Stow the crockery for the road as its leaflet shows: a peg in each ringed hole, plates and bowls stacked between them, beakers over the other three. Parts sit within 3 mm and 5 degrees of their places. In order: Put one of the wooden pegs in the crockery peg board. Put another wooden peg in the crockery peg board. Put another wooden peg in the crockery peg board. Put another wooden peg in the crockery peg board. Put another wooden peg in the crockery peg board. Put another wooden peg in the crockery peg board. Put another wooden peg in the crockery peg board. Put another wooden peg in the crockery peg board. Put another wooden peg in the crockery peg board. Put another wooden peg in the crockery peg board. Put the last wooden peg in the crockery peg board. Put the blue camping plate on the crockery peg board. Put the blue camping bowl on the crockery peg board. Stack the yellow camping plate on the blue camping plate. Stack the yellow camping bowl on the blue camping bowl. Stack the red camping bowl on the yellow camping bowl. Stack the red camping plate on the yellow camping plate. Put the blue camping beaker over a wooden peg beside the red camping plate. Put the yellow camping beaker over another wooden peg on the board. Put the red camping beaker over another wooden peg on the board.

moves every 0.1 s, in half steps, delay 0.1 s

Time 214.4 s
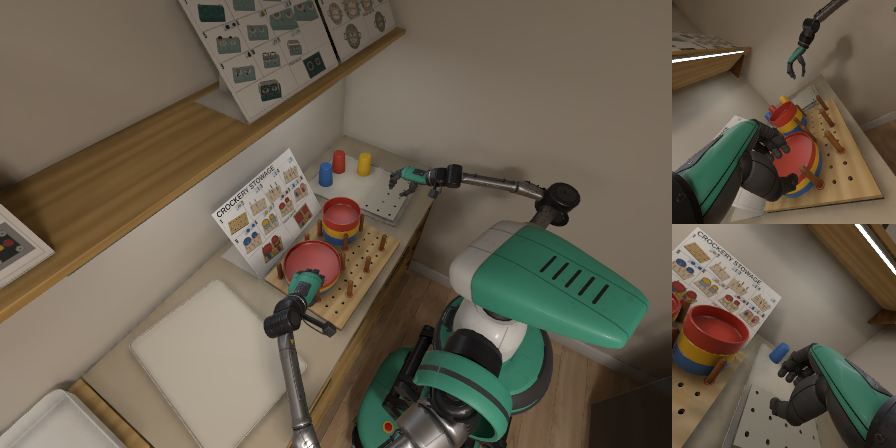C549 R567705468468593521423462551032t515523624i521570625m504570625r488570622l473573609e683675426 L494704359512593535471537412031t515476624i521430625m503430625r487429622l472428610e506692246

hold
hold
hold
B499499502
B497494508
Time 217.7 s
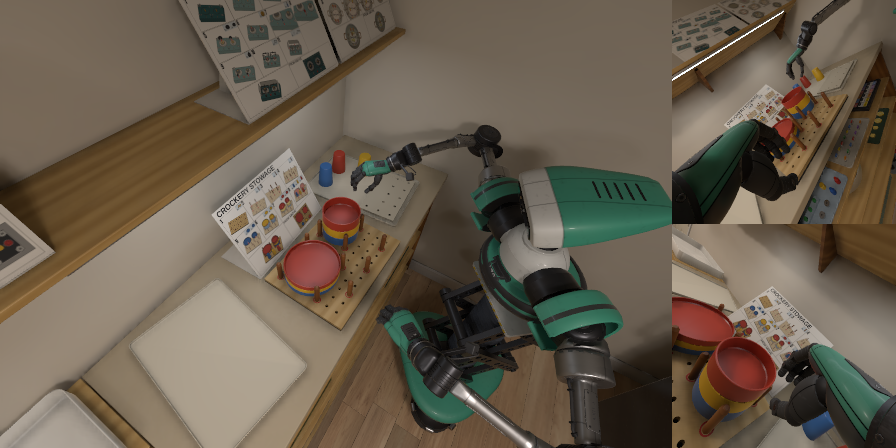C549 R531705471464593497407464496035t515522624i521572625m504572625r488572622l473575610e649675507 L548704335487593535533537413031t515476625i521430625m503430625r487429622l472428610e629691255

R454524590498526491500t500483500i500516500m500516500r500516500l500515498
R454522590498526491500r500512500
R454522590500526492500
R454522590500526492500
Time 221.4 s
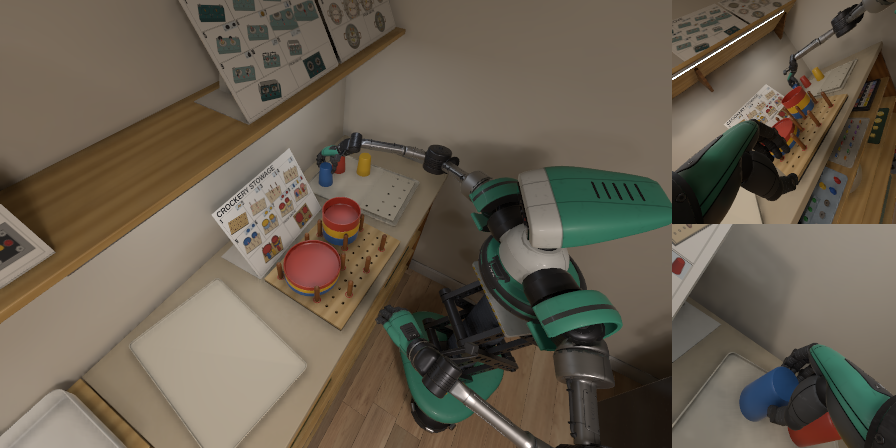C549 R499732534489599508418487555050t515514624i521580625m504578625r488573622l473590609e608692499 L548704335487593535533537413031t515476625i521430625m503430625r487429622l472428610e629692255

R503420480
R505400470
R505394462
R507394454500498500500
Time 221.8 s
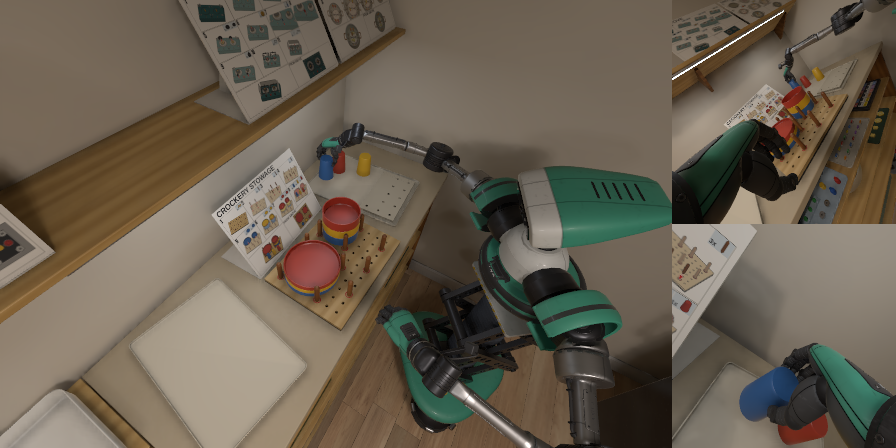C549 R500718530489599508418486555050t515514625i521580625m504578625r488573622l473590609e608689499 L548704335487593535533537413031t515476625i521430625m503430625r487429622l472428610e629692255

R508402442500496500500
R510424424500490500500
R512446406500484500500t502518497m500494499e505486503
R515468395500480500500
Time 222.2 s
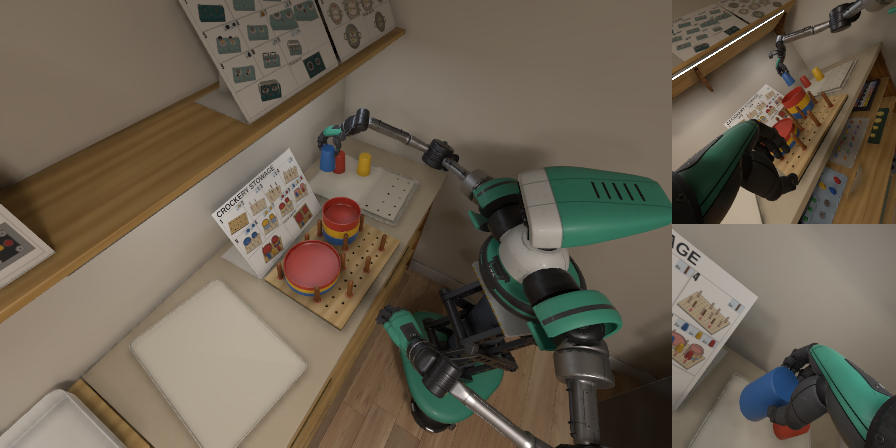C549 R501698518488599507416486552050t515514625i521580625m504578625r488573622l473590609e607686499 L548704335487593535533537413031t515476625i521430625m503430625r487429622l472428610e629692255

R516480389500480498500
R517490385499478498500
R515490384498478500500
R517490387498478500500
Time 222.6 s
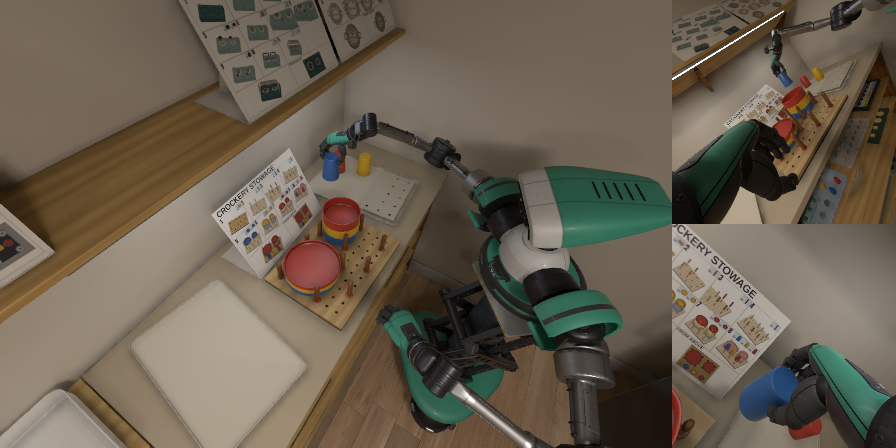C549 R505693495487599506409485540050t515514624i521580625m504578625r488573622l473590609e608685500 L548704335487593535533537413031t515476625i521430625m503430625r487429622l472428610e629692255

R517488385498478500500
R517490385499478498500e478496489
R515490386499478498500e475496486
R515488386500478500500e471498483
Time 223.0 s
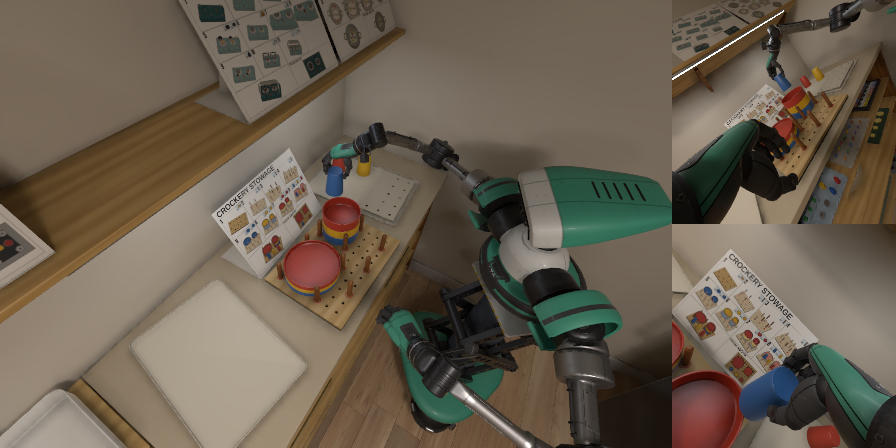C549 R508691471486599504404486525050t515514624i521580625m504578625r488573622l473590609e606685498 L548704335487593535533537413031t515476625i521430625m503430625r487429622l472428610e629692255

R517488387500478500500
R516488389500478500500
R516486389498478500500
R517486387498478500500
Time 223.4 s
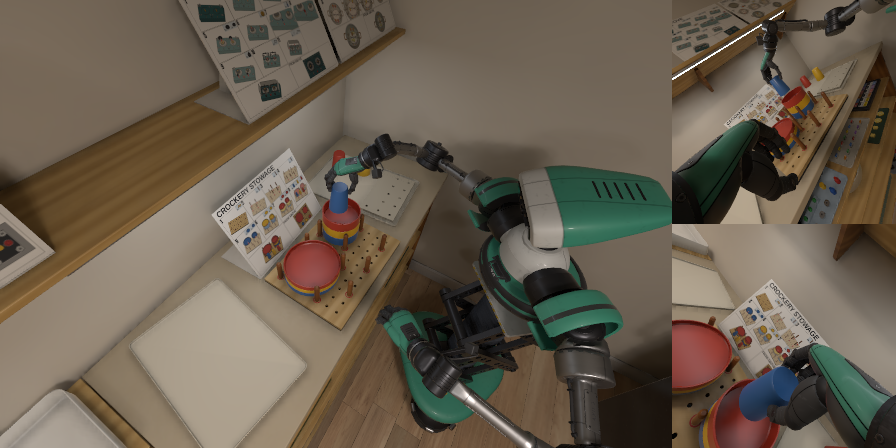C549 R512689448486599502402486510050t515514624i521580625m504578625r488573622l473590609e599685494 L548704335487593535533537413031t515476625i521430625m503430625r487429622l472428610e629691255

R517486387500478500500e456492463
R517488387500478500500
R516488389500478500500
R516488389500478500500
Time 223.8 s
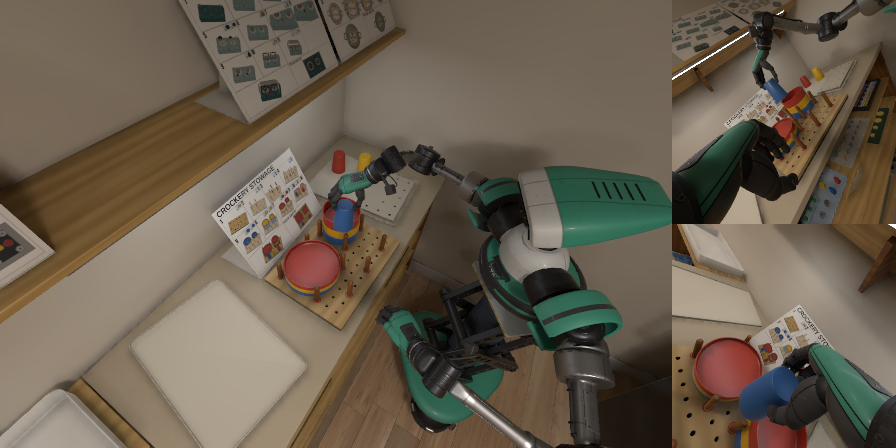C549 R515686424486599500401486494050t515514624i521580625m504578625r488573622l473590609e589684486 L548704335487593535533537413031t515476625i521430625m503430625r487429622l472428610e629691255

R516488389500480500500
R516498389498480500500e459488441
R517514393498482500500
R515546413500486500500
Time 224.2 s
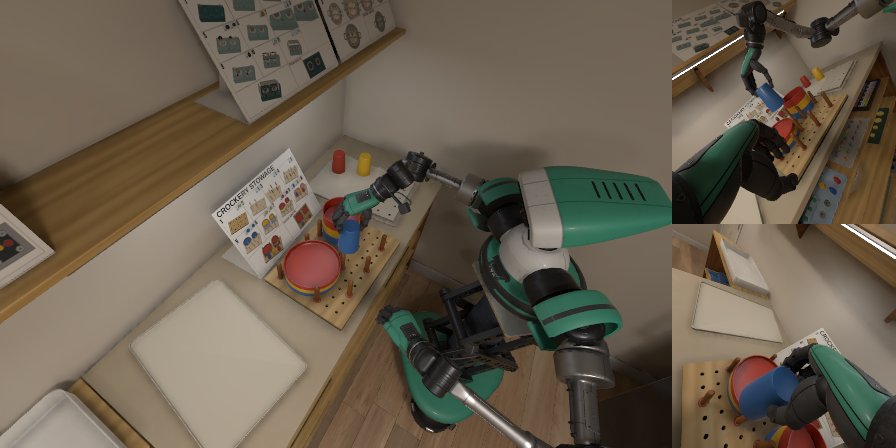C549 R519684400486599497403486479050t515514624i521580625m504578625r488573622l473590609e579682473 L548704335487593535533537413031t515476625i521430625m503430625r487429622l472428610e629691255

R510576434500492500500
R506584456
R505574472
R503544486
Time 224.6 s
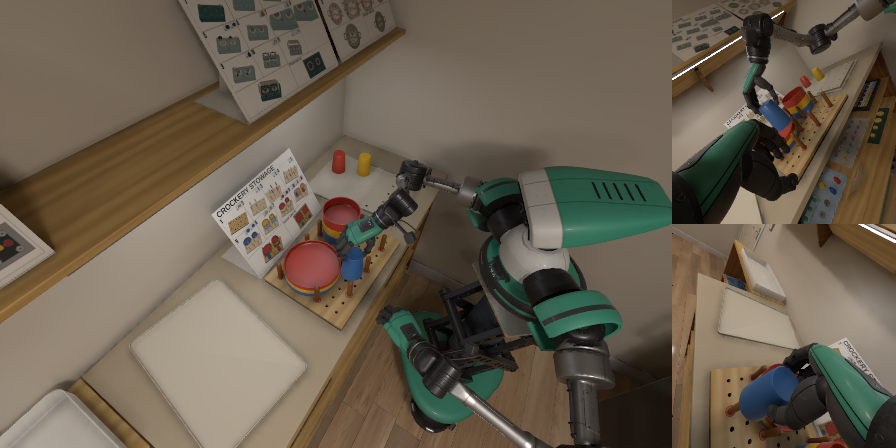C549 R521698385487599497405486473050t515514624i521580625m504578625r488573622l473590609e576687467 L548704335487593535533537413031t515476625i521430625m503430625r487429622l472428610e629692255

hold
hold
hold
R499530504
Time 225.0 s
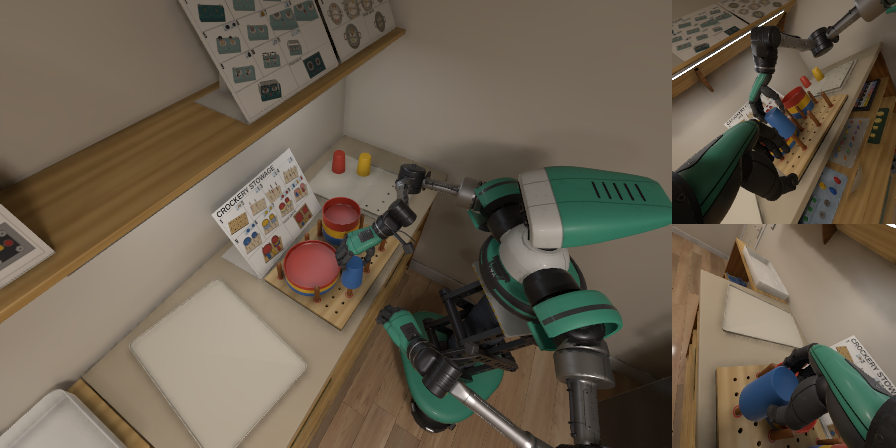C549 R521703383487599496405486473050t515514624i521580625m504578625r488573622l473590609e576690467 L548704335487593535533537413031t515476625i521430625m503430625r487429622l472428610e629692255

R499564506
R499584504499500498500e514532518
R498584501e513530515
R500578500e512530511
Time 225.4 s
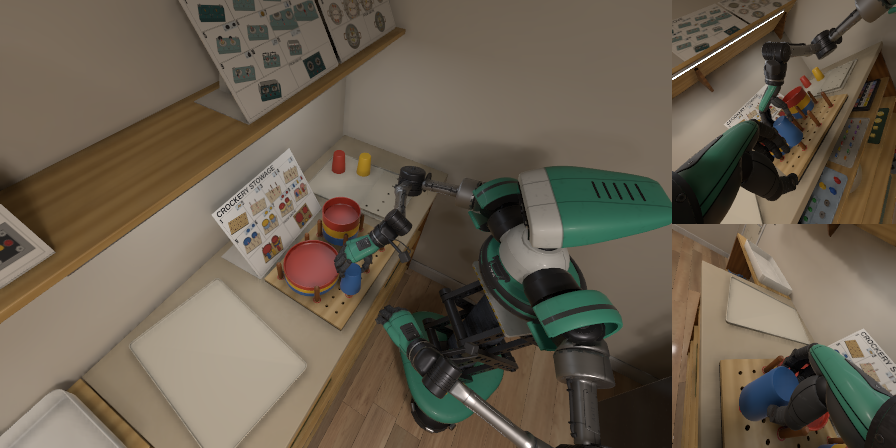C549 R521716384487599496405487473050t515514624i521580625m504578625r488573622l473590609e578695469 L548704335487593535533537413031t515476625i521430625m503430625r487429622l472428610e629691255

R502566500e510528509
R502538500
hold
hold
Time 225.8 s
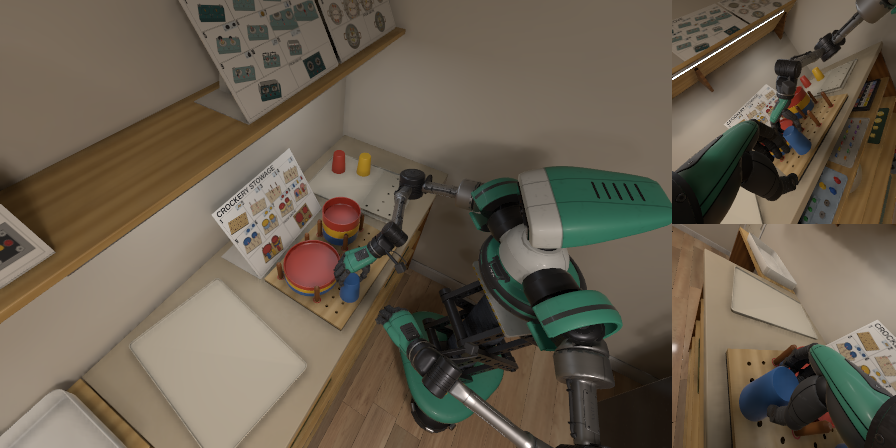C549 R521728384488599496405487473050t515514624i521580625m504578625r488573622l473590609e580700471 L548704335487593535533537413031t515476625i521430625m503430625r487429622l472428610e629692255

R500498500
hold
R500504500
R500508500501500502500
R500508500
Rt503517498
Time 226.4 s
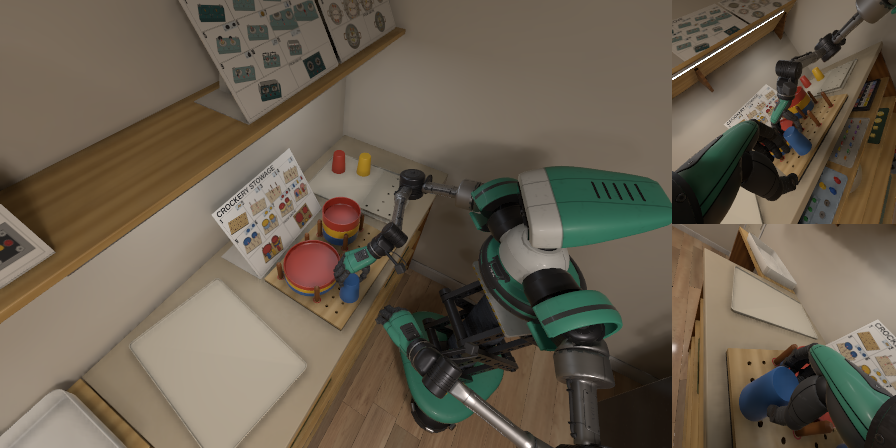C549 R521729384487599496405486473050t515514624i521580625m504578625r488573622l473590609e580700471 L548704335487593535533537413031t515476625i521430625m503430625r487429622l472428609e629692255

hold
hold
R500498500t501509499i500494499m500497499
Rt499500500i500500501m500501500
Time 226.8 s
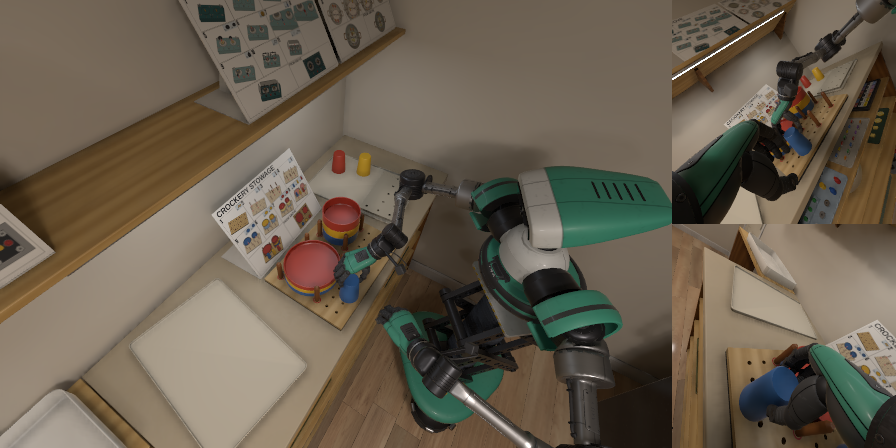C549 R521729384486599497405486473050t516514625i521580625m504578625r488573622l473590609e580701471 L548704335487593535533537413031t515476625i521430625m503430625r487429622l472428610e629692255

R500498500t499499500i500501500r500501500l500501500
Rt499499500i500502500m500502500r500502500l500502499
Rt500498500i500502500m500502500r500503500l500503499
R500492500t500498500i500503500m500503500r500504500l500504499
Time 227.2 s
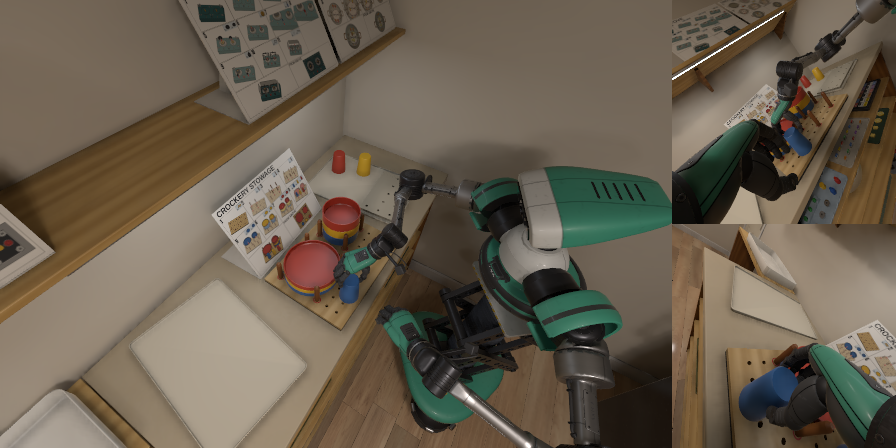C549 R521729383486599497405486473054t515512625i522582626m504580626r488574622l473590609e580701471 L548704335487593535533537413031t515476625i521430625m503430625r487429622l472428610e629692255

R500458502t500492500i500507500m500509500r500513500l500507497
R501422504t500490500i500510500m500512500r500516500l499510496
R505404522i499508500r500515500l499507497
R508410545e510458527
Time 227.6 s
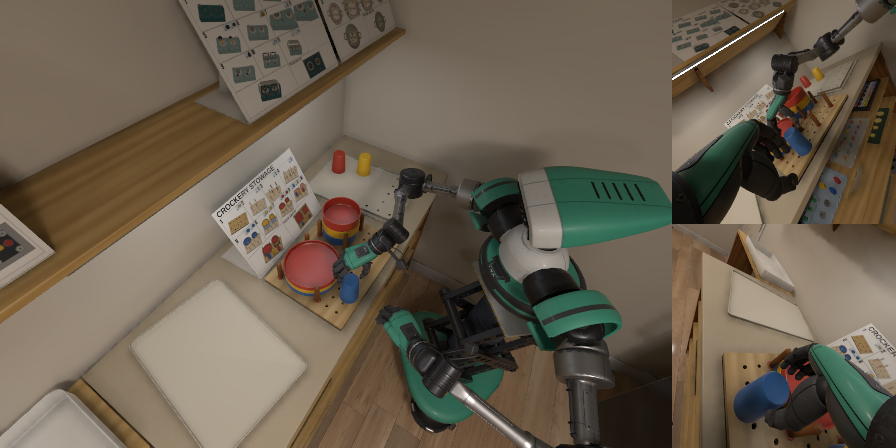C549 R521721384486599496405486473068t515505625i522589626m504588626r488586622l473595607e579698470 L548704335487593535533537413031t515476625i521430625m503430625r487429622l472428610e629692255

R512442577500504498500l500501500
R515476600498506500500l500498501
R516498613498506500500l500497501
R516502613500506500500l500497502
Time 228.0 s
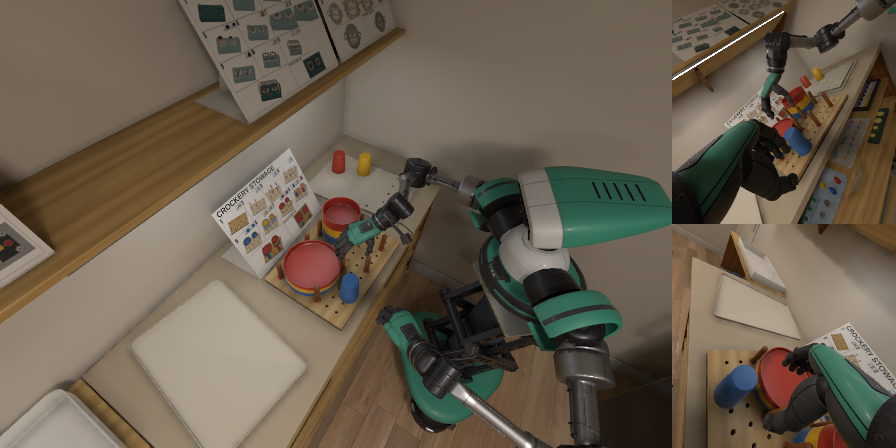C549 R523708398486599496404486475077t515501625i521593626m504593626r488594622l472599605e585692480 L548704334487593535533537413031t515476625i521430625m503430625r487429622l472428610e629692255

R517502611500506498500l500497501
R517502611500508498500l500498501
R517502611500508498500
R517502611500508500500
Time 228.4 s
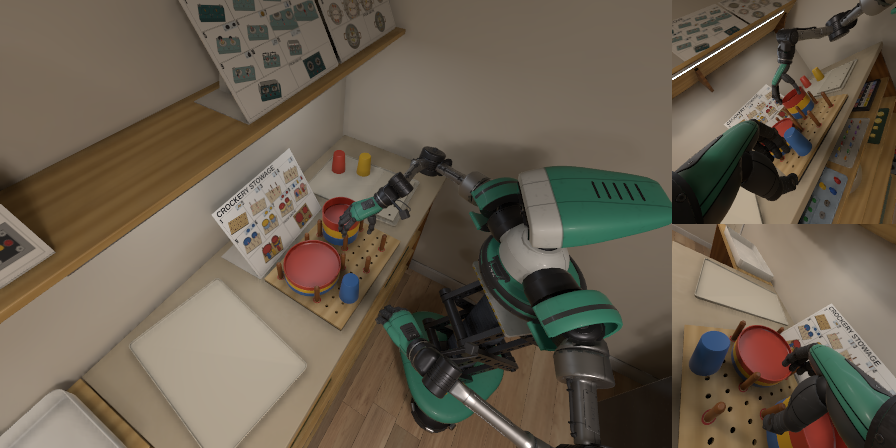C549 R526709422486599497403486480077t515501625i521593626m504593626r488594622l472595607e602691496 L548704335487593535533537413031t515476625i521430625m503430625r487429622l472428610e629692255

R516502613500506500500
R516502613500506500500
R516502613500508500500
R517502611500508500500
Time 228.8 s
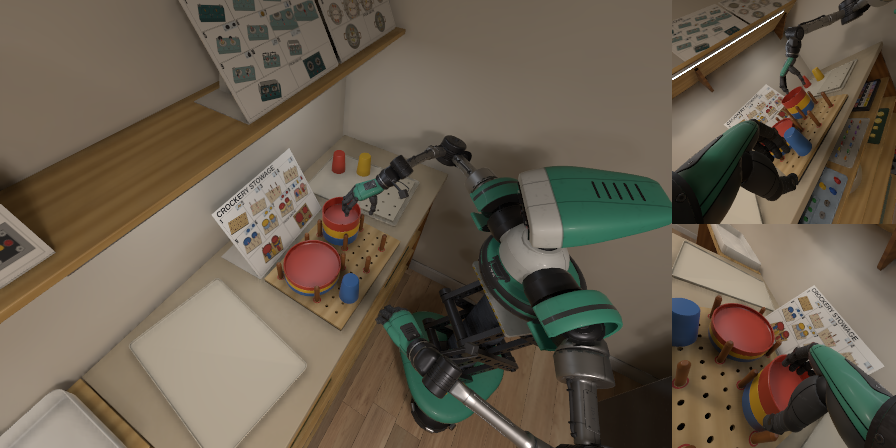C549 R530709446486599498402486484077t515501625i521593626m504593626r488594622l473594607e623685505 L548704335487593535533537413031t515476625i521430625m503430625r487429622l472428610e629692255

R517502611500508500500e578476509
R517502611500508500500e569480502
R517502611500508500500
R518504613500506498500
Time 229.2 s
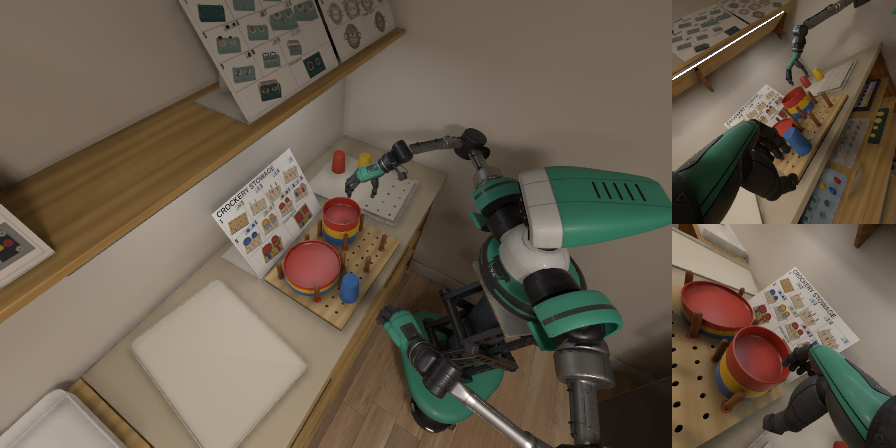C549 R533710469485599499402485489077t515501625i521593626m504593626r488594622l473594607e640679507 L548704335487593535533537413031t515476625i521430625m503430625r487429622l472428610e629692255

R516502613500506500500
R517502611500508500500
R517502611500508500500
R517502611500508500500
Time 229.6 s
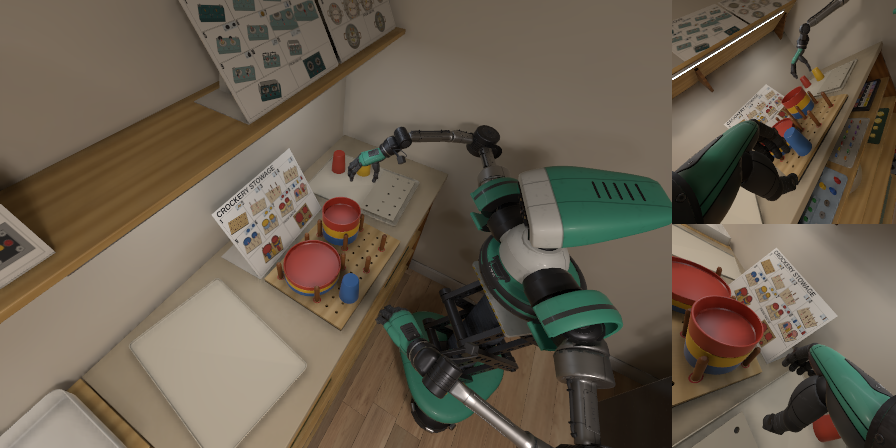C549 R536711493486599499401486494077t515501625i521593626m504593626r488594622l473594607e650675507 L548704335487593535533537413031t515476625i521430625m503430625r487429622l472428610e629692255

R517502611500506500500
R517502611502506500500e504510501
R517502611502508500500
R517502611500508500500
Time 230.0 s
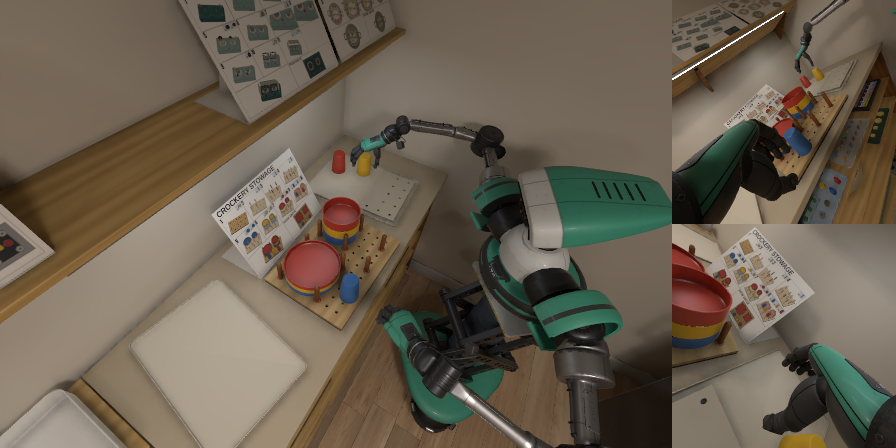C549 R540711516486599500401486499077t515501625i521593626m504593626r488594622l473594607e653676506 L548704335487593535533537413031t515476625i521430625m503430625r487429622l472428610e629691255

R517502611500508500500
R517506609502506500500
R514520602502506500500
R513538592502506500500
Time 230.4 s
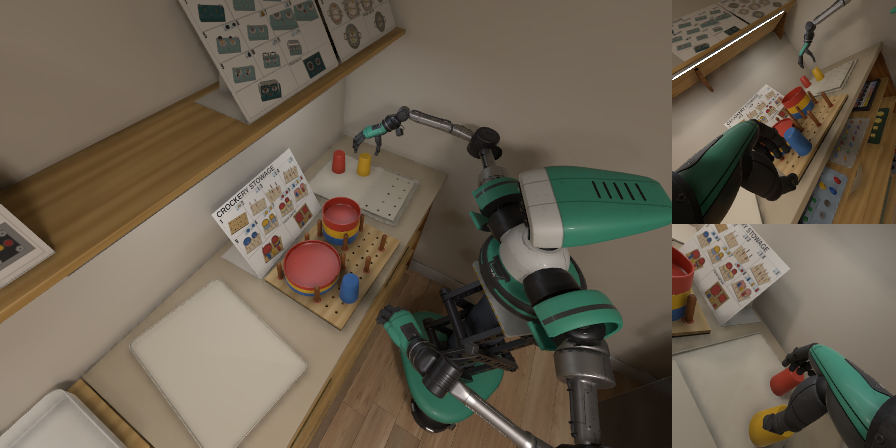C549 R543712540486599500401486504077t515501625i521593626m504593626r488594622l473594607e649678507 L548704335487593535533537413031t515476625i521430625m503430625r487429622l472428610e629691255

R510556562
R505562532
R502542511
hold
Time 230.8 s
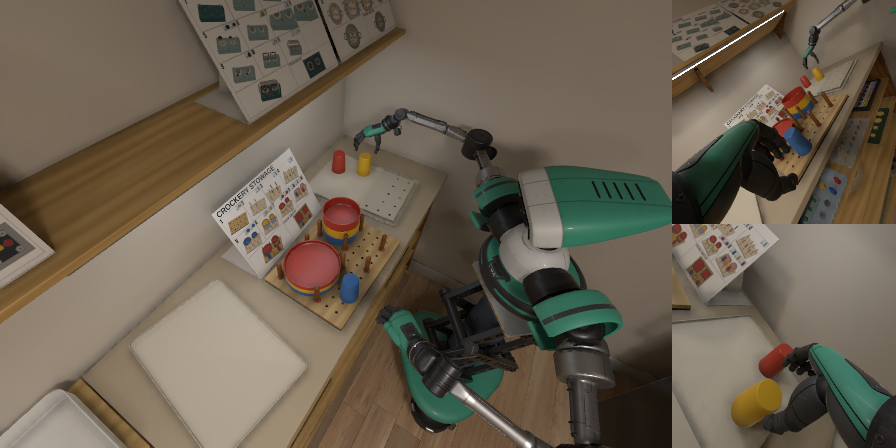C549 R545722554486599501401486506077t515501625i521593626m504593626r488594622l473594607e645680508 L548704335487593535533537413031t515476625i521430625m503430625r487429622l472428610e629691255

hold
R502498500
R502502500t500502500i500499500m500497500r500499500l500492502
R502514499t500504500i500496500m500495500r500496500l500490502
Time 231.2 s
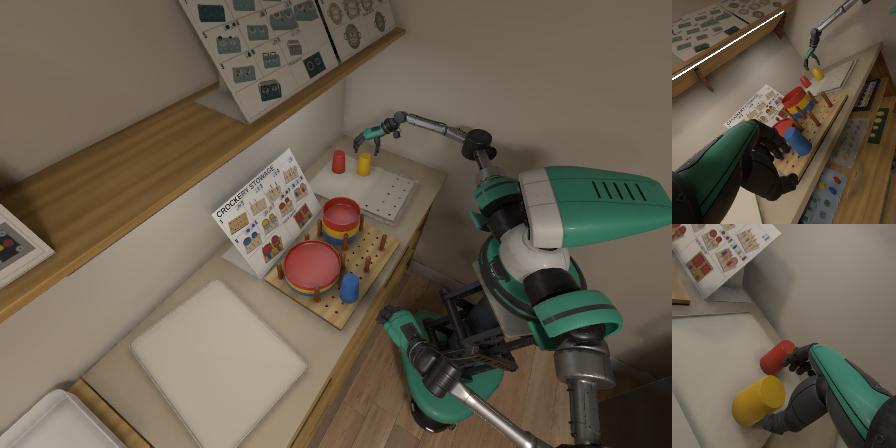C549 R545724554486599501401486506077t515501625i521593626m504593626r488594622l473594607e645680508 L548704335487593535533537413031t515476625i521430625m503430625r487429622l472428610e629691255

R503526495
R503534497500500498500t500504500i500496500m500495500r500496500l500495500
R502536499t500504500i500496500m500495500r500496500l500496500
R500528500t500504500m500495500r500496500l500496500
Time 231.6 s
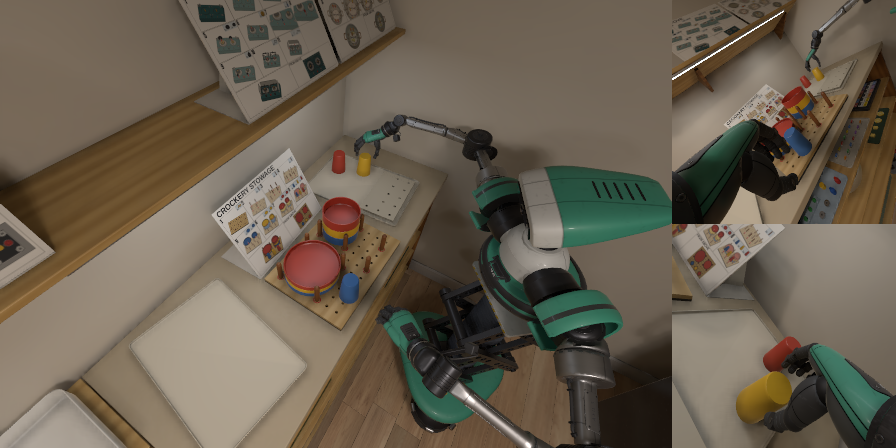C549 R546729553486599501401486506069t515505625i521589626m504588626r488590622l473584609e645680508 L548704335487593535533537413031t515476625i521430625m503430625r487429622l472428610e629691255

R500516500t500504500i500496500m500495500r500496500l500495500
R500506500t500504500i500496500m500495500r500496500l500495500
Rt500504500i500496500m500495500r500495500l500495500
Rt500504500i500496500m500495500r499495500l500495500
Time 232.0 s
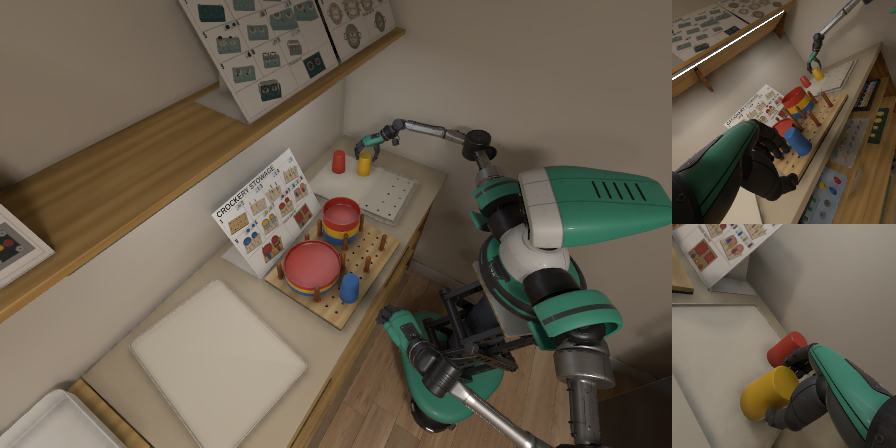C549 R546733554486599501401486506059t515509625i521584626m504582626r488585622l473578609e645681508 L548704335487593535533537413031t515476625i521430625m503430625r487429622l472428610e629691255

Rt500504500i500496500m500494500r499495500l500495500
Rt499499500i500496500m500500499r500495500l500495500
Ri500495500r500495500l500495500
Rt500507499i500498499m500498499r500495500l500504500
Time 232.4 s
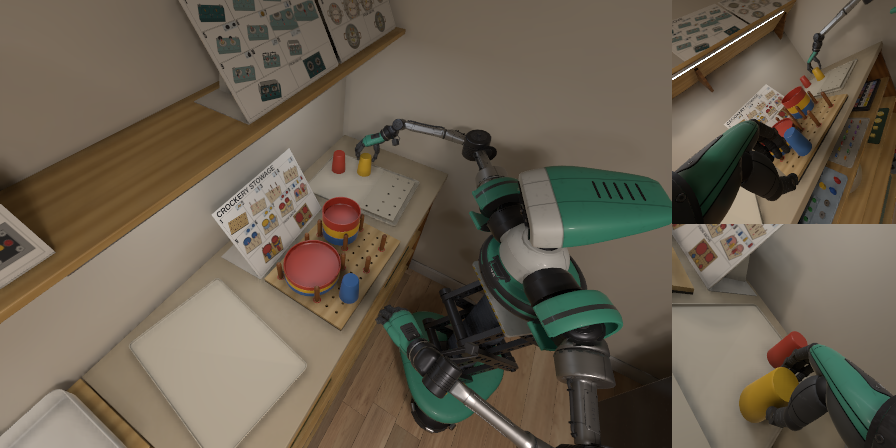C549 R546733553486599501401486506054t515511625i521580626m504578626r487579622l473572609e645681508 L548704335487593535533537413031t515476625i521430625m503430625r487429622l472428610e629691255

Rt501515498i500496499m500495499
Rt502521497i500493499m500494499
Rt501518498i500491499
Rt501518498i500489499m501492499r500498500l500499500
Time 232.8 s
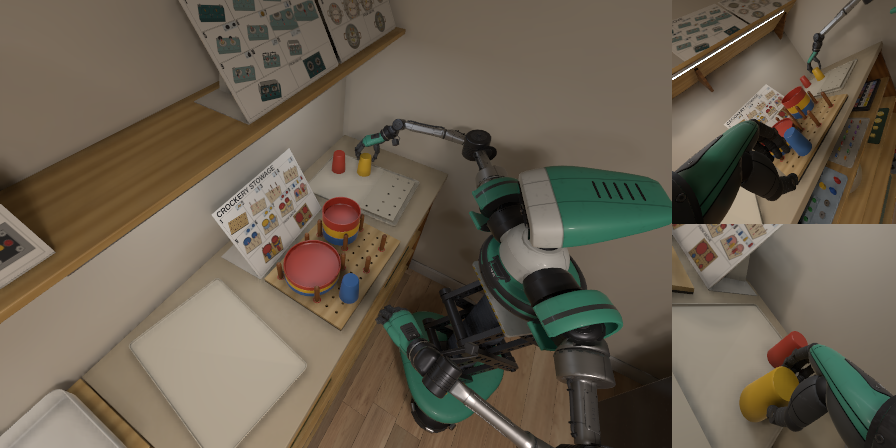C549 R546733554487599501401487506051t516513624i521580625m504578625r487574622l473575609e645681508 L548704335487593535533537413031t515476625i521430625m503430625r487429622l472428610e629691255

R500496500
R500488500
R501476496
R502454482
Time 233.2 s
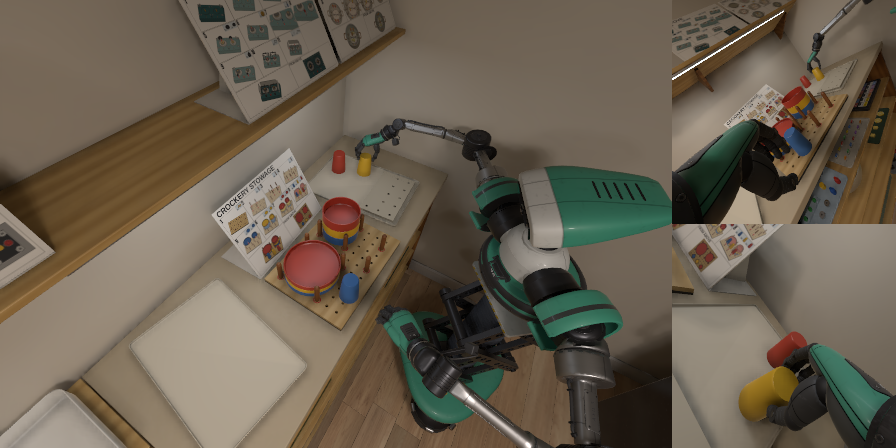C549 R546732554487599501401486506051t516513624i521580625m504578625r487572622l473574609e645680508 L548704335487593535533537413031t515476625i521430625m503430625r487429622l472428610e629691255

R504438460498496500500
R507446430498492501500
R511464404500486502500
R514474392500484500500e552492490
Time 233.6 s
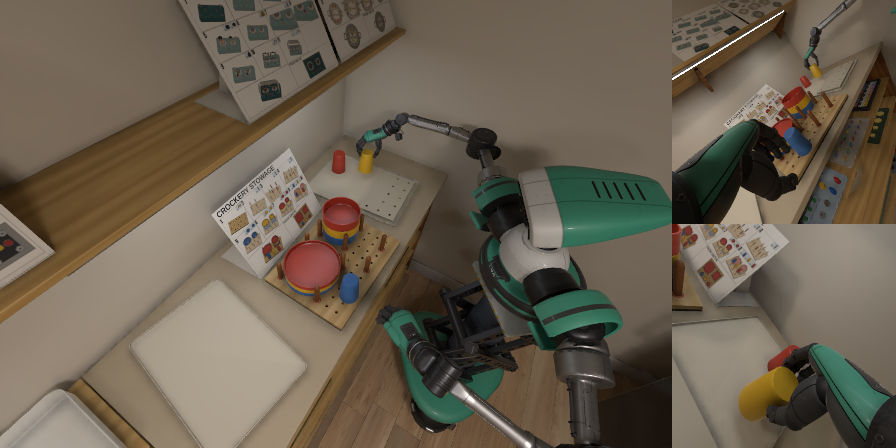C549 R547722545486599500401486504051t516513624i521580625m504578625r487572622l473574609e650678507 L548704335487593535533537413031t515476625i521430625m503430625r487429622l472428610e629691255

R513474388498484500500e544492490
R513474388498484500500
R512476390498484500500
R512476390498484500500
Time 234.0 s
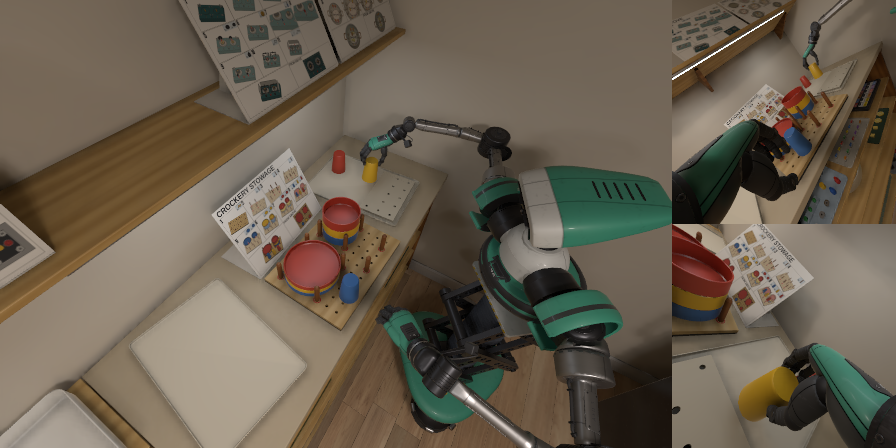C549 R549717522486599500401486492051t516513624i521579625m504578625r487572622l473574609e660675505 L548704335487593535533537413031t515476625i521430625m503430625r487429622l472428610e629691255

R512474390498484500500
R511474387498484500500
R506474388498484500500
R502474389498484500500
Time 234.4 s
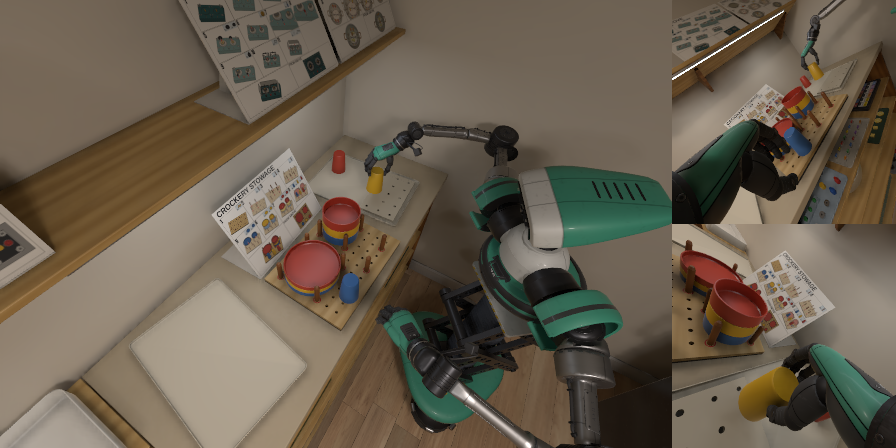C549 R552712499486599498403486482051t516513624i521579625m504578625r487572622l473574609e665673503 L548704335487593535533537413031t515476625i521430625m503430625r487429622l472428610e629691255

R498474388498482500500
R494476389498482500500
R487476390498484500500
R483474391498484500500
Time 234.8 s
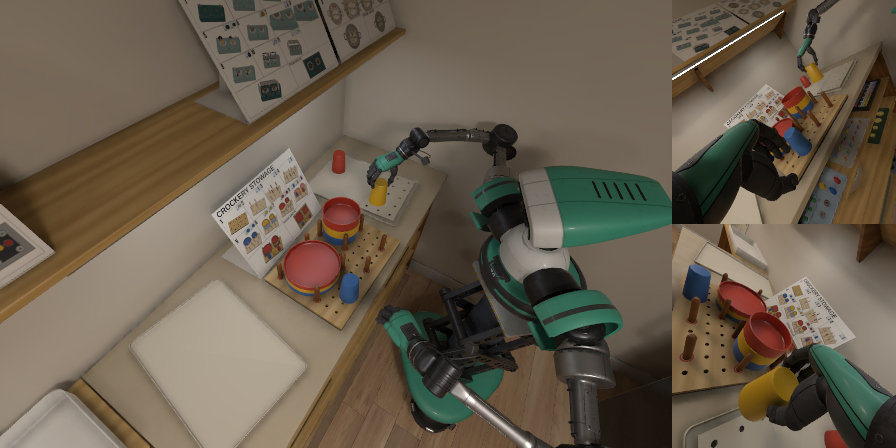C549 R552707476487599496406486470051t516513624i521579625m504578625r487572622l473574609e662672504 L548704335487593535533537413031t515476625i521430625m503430625r487429622l472428610e629691255

R479474390500484500500e424518517
R477474392500484500500e410528515
R475474391498484500500
R475474391498484500500
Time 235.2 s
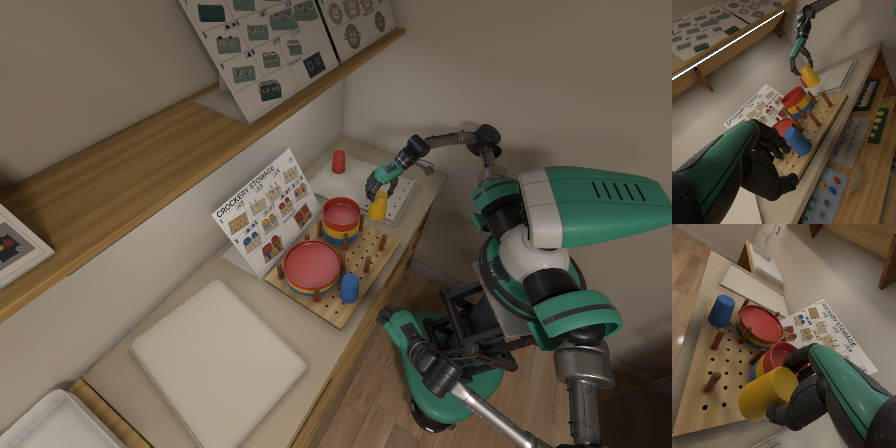C549 R548702453488599495410487459051t516513624i521579625m504578625r487572622l473574609e646675507 L548704335487593535533537413031t515476625i521430625m503430625r487429622l472428610e629692255

R475476391500484500500
R474476393500484502500
R474476393500484502500e372538459
R476486393500484502500e385526450
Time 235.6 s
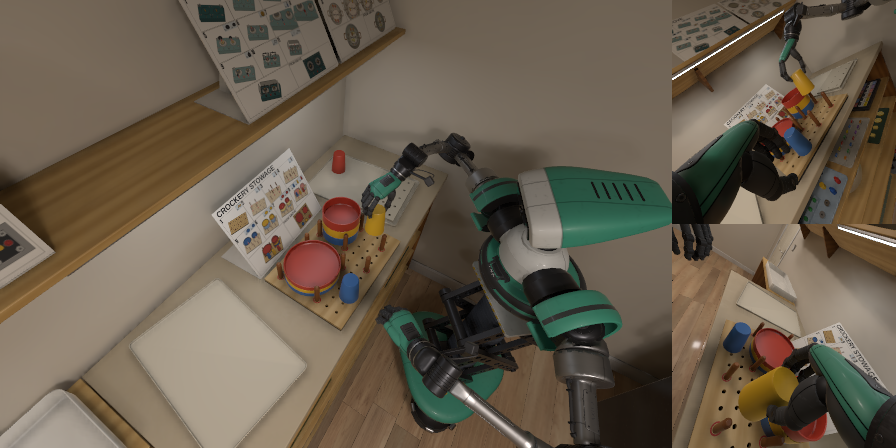C549 R542697430488599493415486450051t516513624i521579625m504578625r487572622l473574609e620685504 L548704335487593535533537413031t515476625i521430625m503430625r487429622l472428610e629692255

R479504400500486500500
R489534427500492500500
R496552458
R501540486500498502500
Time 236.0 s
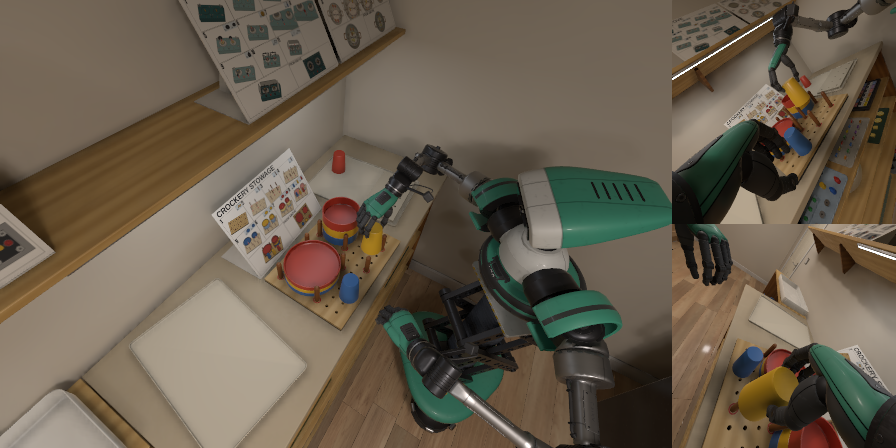C549 R538698410489599492420487442051t516513624i521579625m504578625r487572622l473574609e600690495 L548704334487593535533537413031t515476625i521430625m503430625r487429622l472428610e629692255

R502516499
hold
hold
R498530500502500500500
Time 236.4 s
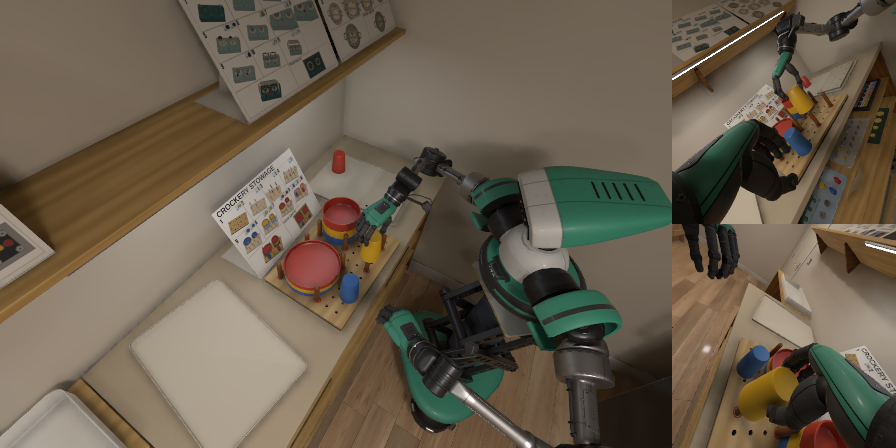C549 R538703408489599492420486441051t516513624i521579625m504578625r487572622l473574609e600692495 L548704335487593535533537413031t515476625i521430625m503430625r487429622l472428610e629692255

R498564500
R500584502502500500500
R500586502501502502500
R500578502
